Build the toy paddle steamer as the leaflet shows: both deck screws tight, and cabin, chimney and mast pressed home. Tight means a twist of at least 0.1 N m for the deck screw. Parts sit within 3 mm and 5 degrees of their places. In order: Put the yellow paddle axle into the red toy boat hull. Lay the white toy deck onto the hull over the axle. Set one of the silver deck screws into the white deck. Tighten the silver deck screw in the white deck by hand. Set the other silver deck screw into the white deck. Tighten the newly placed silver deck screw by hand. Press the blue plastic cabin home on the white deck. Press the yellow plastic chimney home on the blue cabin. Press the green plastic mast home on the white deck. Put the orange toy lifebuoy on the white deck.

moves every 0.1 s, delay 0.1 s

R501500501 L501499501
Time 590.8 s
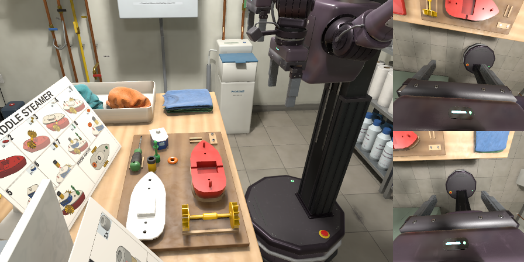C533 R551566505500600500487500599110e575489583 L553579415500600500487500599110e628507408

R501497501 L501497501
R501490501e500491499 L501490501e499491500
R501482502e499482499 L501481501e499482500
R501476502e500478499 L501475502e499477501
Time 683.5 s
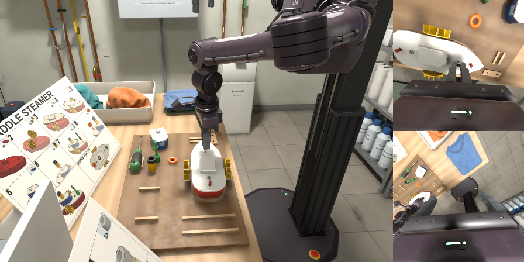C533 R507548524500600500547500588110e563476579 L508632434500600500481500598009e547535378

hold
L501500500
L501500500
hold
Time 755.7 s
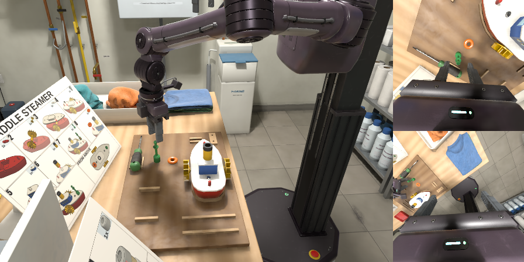C533 R507548524500600500547500588110e563476579 L469627439500600500554500416043e528529403

L501527499e495514507
L501533499e494515509
Re499499496 L500533499e495518509
L500528499
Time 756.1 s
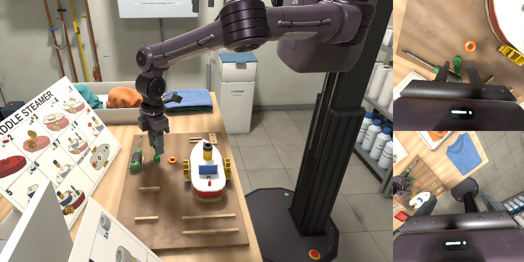C533 R507547524500600500547500588110e562476579 L469640438501600500554499416043e527535405

L501520499
L501511500
L501505501
L501502501
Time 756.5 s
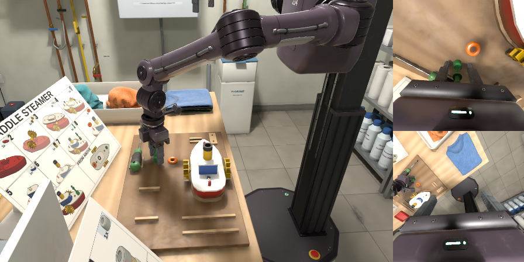C533 R507548524500600500547500588110e563476579 L468648438500600500554500416043e526540407

L501500500
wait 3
L501499500500500500460
L501499500500500500460
L502499500500500500460
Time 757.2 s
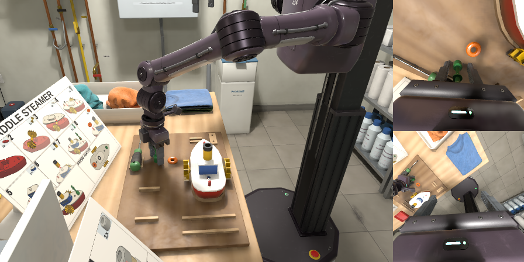C533 R507548524500600500547500588110e563476579 L468648438500600500554500416043e525541407

hold
L501499500500500500472
hold
L502495501
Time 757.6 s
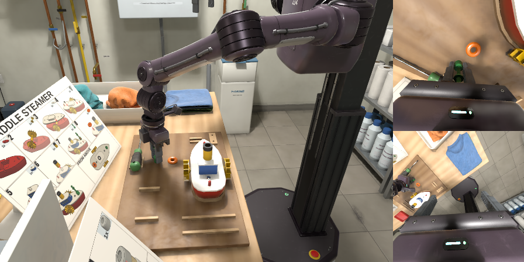C533 R507548524500600500547500588110e563476579 L468648438500600500554500416020e525541407

L503486501
L510476501500499501500
L523470501500498500500
L536468502500496499500
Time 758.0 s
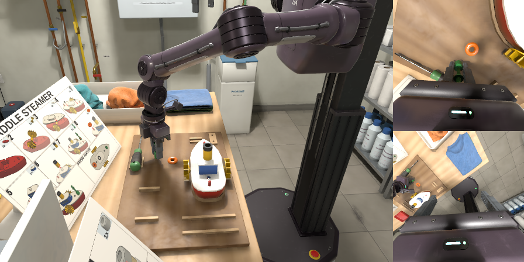C533 R507548524500600500547500588110e563476579 L470643439500600500554500416020e527537404

L544470504500496500500
L549475505500496500500e518486475
L551481506500495499500e517490478
L548488506500495499500e515494482
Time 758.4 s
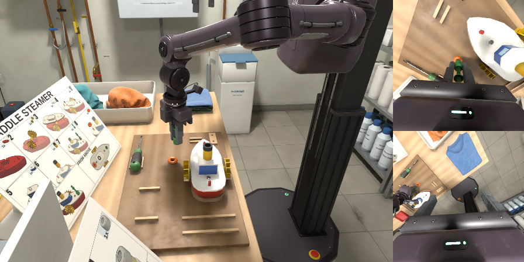C533 R507548524500600500547500588110e563476579 L488630440499600500559500419020e535530392

L543496505500496499500
L532503503500497499500
L517507501
L507507500
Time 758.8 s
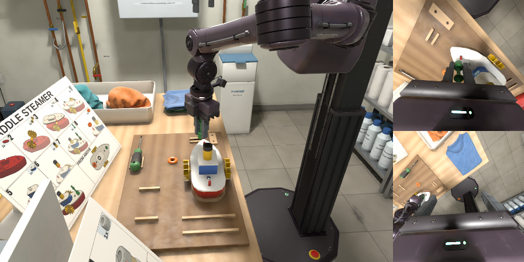C533 R507548524500600500547500588110e563476579 L506627442500600500564500423020e541529385

L503504500
L501501501
L501500501
hold
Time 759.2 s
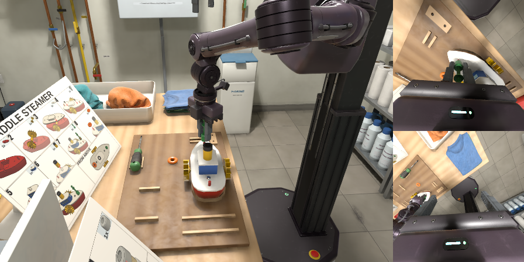C533 R507548524500600500547500588110e563476579 L507630442500600500564500423020e541530385

hold
hold
L501500500
L501502500
L501504500
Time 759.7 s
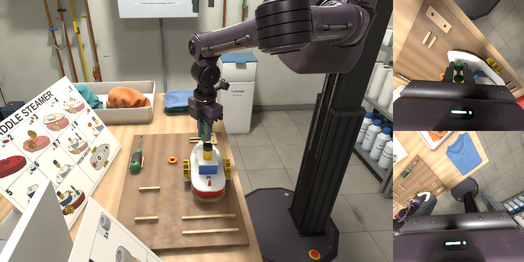C533 R507548524500600500547500588110e563476579 L507630443500600500564500423020e541530385

L501505500
L501504500
L501502500
hold
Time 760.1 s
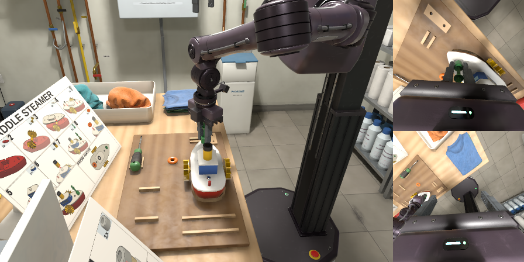C533 R507548524500600500547500588110e563476579 L507632442500600500564500423020e541531385

L501500501
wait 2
L501499500
hold
L501500500
L501504500
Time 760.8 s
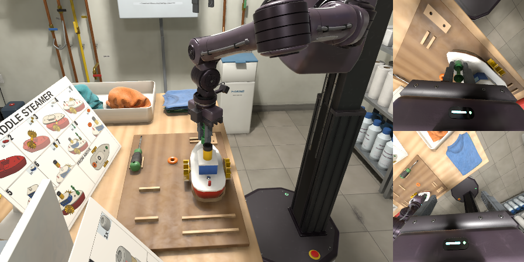C533 R507548524500600500547500588110e563476579 L507632442500600500564500423020e540531385

L501507499
L502507499
L502505500
L502503500
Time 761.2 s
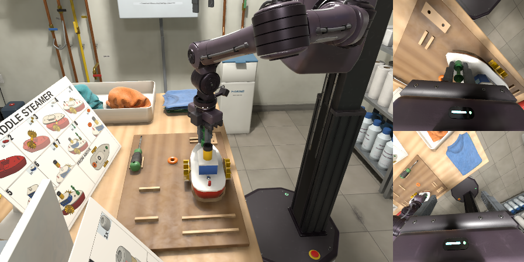C533 R507548524500600500547500588110e563476579 L507635442500600500564500423020e540533385

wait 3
L502500500
L502498500
L502497500
L501496501
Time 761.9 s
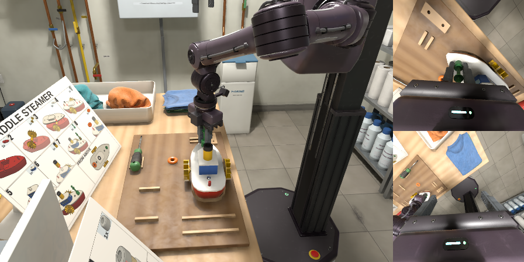C533 R507548524500600500547500588110e563476579 L507635442500600500564500423020e540533385

L500496501
L500496500
hold
hold
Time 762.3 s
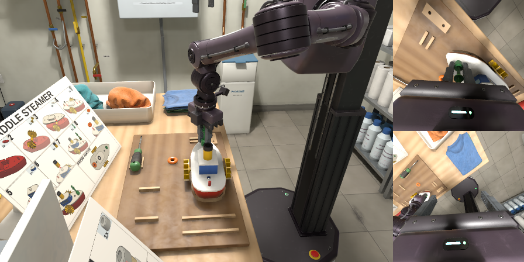C533 R507548524500600500547500588110e563476579 L507634442500600501564500423020e541533385

hold
L501500500
L501502501
L501502501
hold
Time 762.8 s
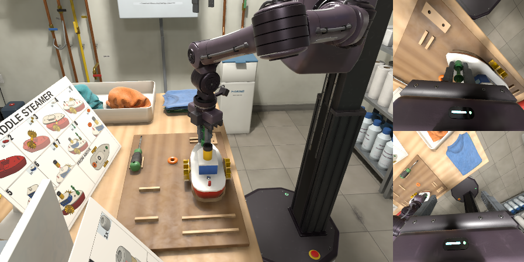C533 R507548524500600500547500588110e563476579 L507635442500600500564500423020e540533385

hold
hold
L501499500501500500532
hold
hold
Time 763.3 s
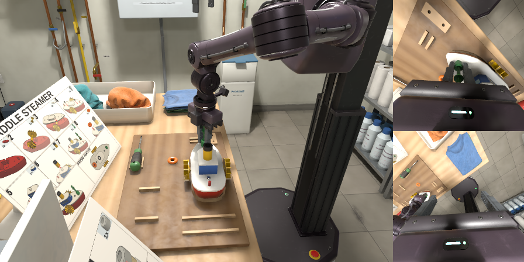C533 R507548524500600500547500588110e563476579 L507635442500600500564500423020e540533385

hold
hold
hold
hold
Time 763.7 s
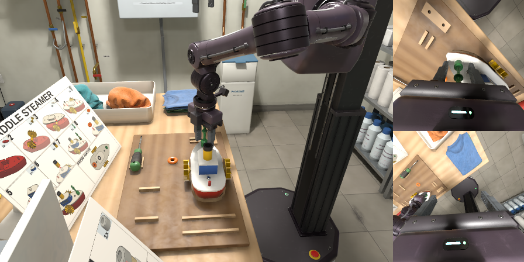C533 R507548524500600500547500588110e563476579 L507635442500600500564500423052e540533385

hold
L501496501
L501489501
L497484499
L490484497
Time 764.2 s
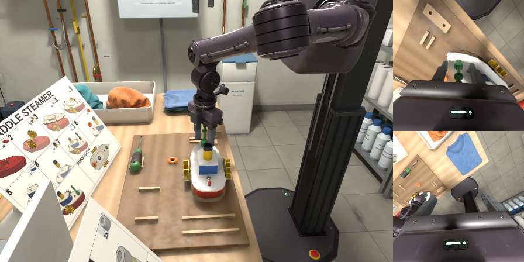C533 R507548524500600500547500588110e563476579 L507633442500600500564500423052e541532385

L478491496500499500500
L466501494e488498514
L460510493e484502519
L459516492
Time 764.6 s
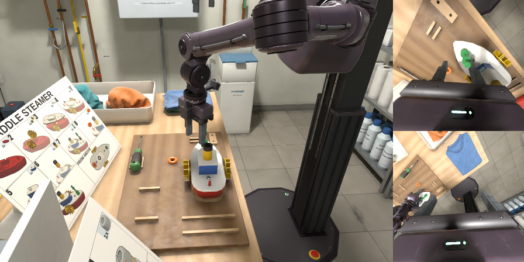C533 R507547524500600500547500588110e563476579 L498630440500600500565500424052e539530387

L467520493
L479521495500499501500
L490518498
L497513500
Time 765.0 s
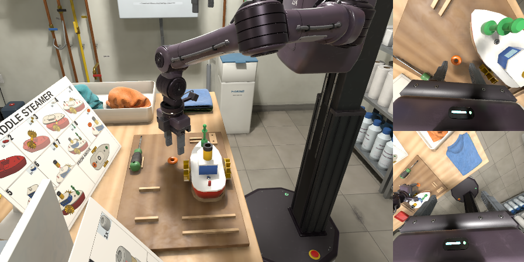C533 R507548524500600500547500588110e563476579 L483638437501600500565500424052e533534394

L500507501
L501503500
L501501500
L501500500
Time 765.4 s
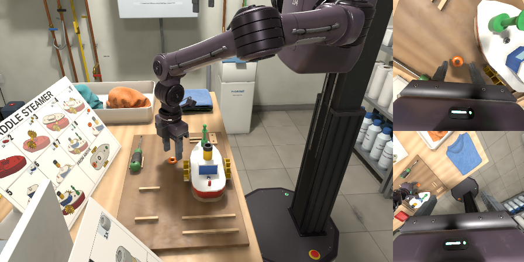C533 R507548524500600500547500588110e563476579 L482642437500600500565500424052e532537395

hold
hold
L500505501
L500510502
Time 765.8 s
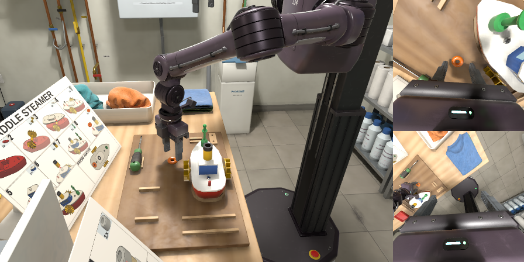C533 R507548524500600500547500588110e563476579 L482643437500600500565500424052e532537395

L501513501
L501512500
L501508500
L501504501
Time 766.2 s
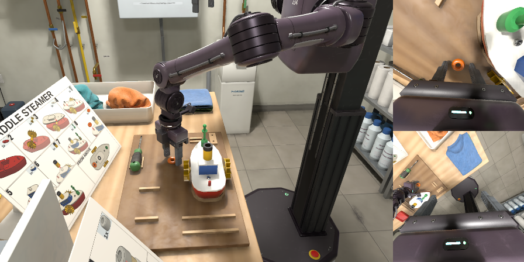C533 R507548524500600500547500588110e563476579 L481648437500600500565500424052e531540397

hold
L501500500
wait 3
L501499500500500500460
L501499500500500500460
L501499501500500500460
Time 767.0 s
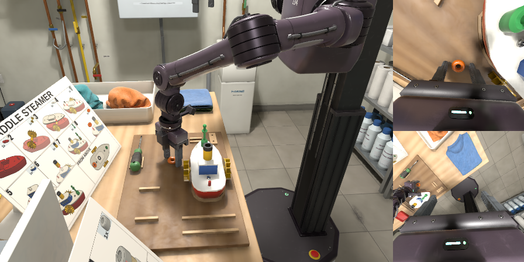C533 R507548524500600500547500588110e563476579 L481649438500600500565500424052e531541397

hold
L501499500499500500462
hold
L501495500
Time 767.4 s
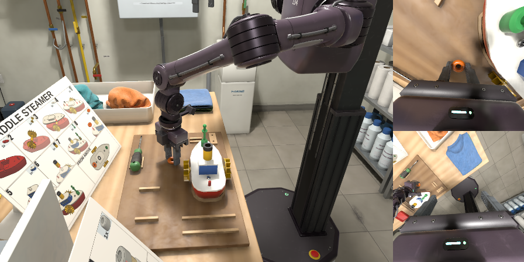C533 R507548524500600500547500588110e563476579 L481649438500600500565500424033e530541397

L501488499
L501481499
L501477501
L502471499500499500500e503482497
